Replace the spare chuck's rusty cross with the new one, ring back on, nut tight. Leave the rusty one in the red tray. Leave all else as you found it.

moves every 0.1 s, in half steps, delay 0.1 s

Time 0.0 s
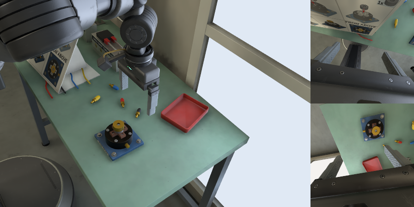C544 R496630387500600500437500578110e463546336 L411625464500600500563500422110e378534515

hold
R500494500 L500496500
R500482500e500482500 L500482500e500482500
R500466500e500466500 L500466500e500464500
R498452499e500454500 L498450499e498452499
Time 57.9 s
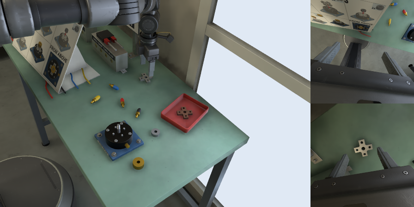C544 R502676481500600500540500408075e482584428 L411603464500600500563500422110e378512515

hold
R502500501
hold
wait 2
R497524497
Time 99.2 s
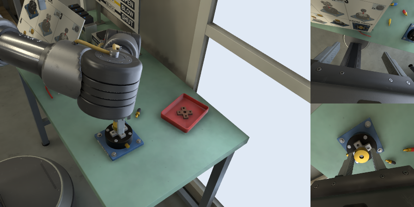C544 R482670397500600500464500593043e485578342 L411603464500600500563500422110e378512515

R500500500500388500500
R500498500500384500500
R498498499500384500500
R500500500500382500500e502494501
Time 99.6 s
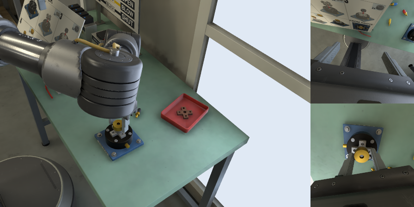C544 R482670397500600500413500549043e485577342 L411603464500600500563500422110e378512515

R500500500500384500500
R500500500500384500500
R500500500500384500500
R500500500501382498500e500496500
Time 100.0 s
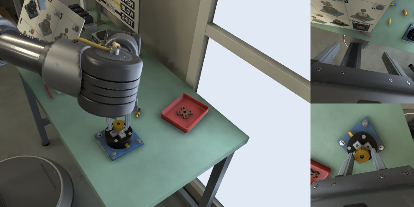C544 R482670397500600500405500468043e486577342 L411603464500600500563500422110e378512515

R500500500501384498500
R500498500500384500500
R500498500500382500500
R500500500500382500500e500496500
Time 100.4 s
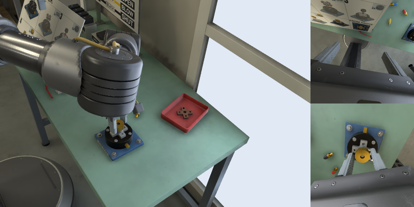C544 R482670397500600500459500409043e486577342 L411603464500600500563500422110e378512515

R500500500500384500500
R499500502500384500500
R498500499500382500500
R498500499500382500500e501496498
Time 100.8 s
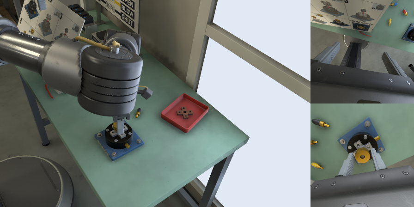C544 R482670397500600500539500408043e486576342 L411603464500600500563500422110e378512515

R500498500500384500500
R499498502500382500500
R500500500500384500500
R500500500500384500500e501496498
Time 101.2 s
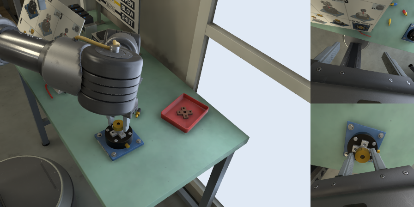C544 R482670397500600500595500467043e486576342 L411603464500600500563500422110e378512515

R500500500500384500500
R500500500500384500500
R498500499500382500500e500494500
R500500500500388500500
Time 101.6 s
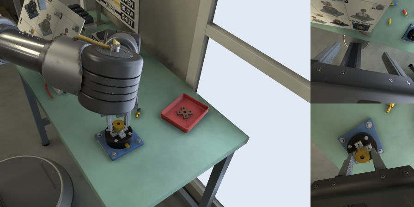C544 R482670397500600500588500547043e486576342 L411603464500600500563500422110e378512515

R500498500500428500500
R500500500499472502500
hold
R500500500500500500482
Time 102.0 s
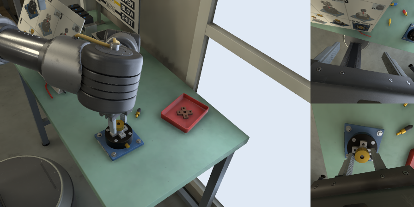C544 R482670397500600500552500585043e486575342 L411603464500600500563500422110e378512515

hold
hold
hold
hold
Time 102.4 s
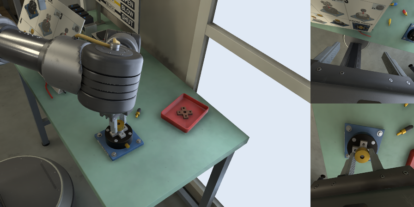C544 R482670397500600500552500585035e486575342 L411603464500600500563500422110e378512515

hold
R499500502500546500500
R499500502500592500500
R499500502500618500500
R499500502500616500500e500498500 Le499500502
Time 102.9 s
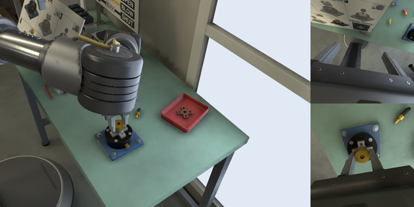C544 R482670397500600500582500558035e486576342 L411603464500600500563500422110e378512515

R499500502500618500500
R499500502500616500500
R499500502500618500500
R499500502500618500500e500500500 Le499500502
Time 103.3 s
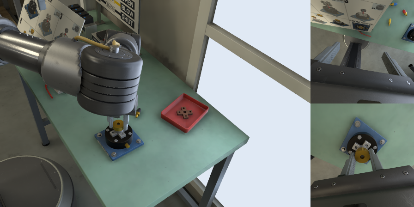C544 R482670397500600500598500478035e486576342 L411603464500600500563500422110e378512515

R499500502500618500500
R499500502500616500500
R499500502500618500500
R499500502500618500500e501498502 Le500500500
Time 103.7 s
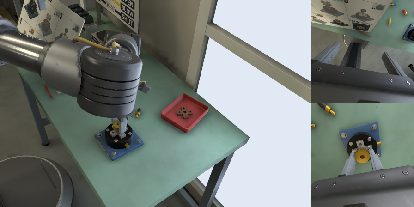C544 R482670397500600500550500414035e485577342 L411603464500600500563500422110e378512515

R499500502500618500500
R499500502500616500500
R499500502500616500500
R499500502500618500500e503500503
